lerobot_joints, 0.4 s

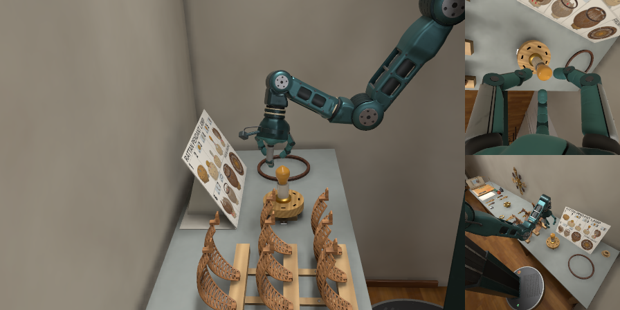R joints -41 28 93 19 -109 111, 436 284 243, 25 -25 -94, 40 -85 34, 42, tips 0 -29 152, 26 15 151, -26 15 151. Torso joints 831. Base. Camera -319 1245 855, 62 -65 -44, -74 -67 -7
{"j1.pos": -40.7, "j2.pos": 27.5, "j3.pos": 93.2, "j4.pos": 19.3, "j5.pos": -108.8, "j6.pos": 110.5, "grip.pos": 29, "thumb_x.pos": 0.0, "thumb_y.pos": -28.6, "thumb_z.pos": 151.6, "index_x.pos": 25.8, "index_y.pos": 14.9, "index_z.pos": 151.3, "middle_x.pos": -25.8, "middle_y.pos": 14.9, "middle_z.pos": 151.5, "t1.pos": 830.9, "forward.pos": 0.0, "left.pos": 0.0, "turn_left.pos": 0.0}

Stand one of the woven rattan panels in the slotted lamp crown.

{"j1.pos": -44.8, "j2.pos": 19.4, "j3.pos": 104.3, "j4.pos": 17.3, "j5.pos": -112.3, "j6.pos": 68.9, "grip.pos": 31, "thumb_x.pos": 0.0, "thumb_y.pos": -31.6, "thumb_z.pos": 152.8, "index_x.pos": 27.2, "index_y.pos": 15.5, "index_z.pos": 152.4, "middle_x.pos": -27.1, "middle_y.pos": 15.2, "middle_z.pos": 152.2, "t1.pos": 830.9, "forward.pos": 0.2, "left.pos": 0.0, "turn_left.pos": 0.0}
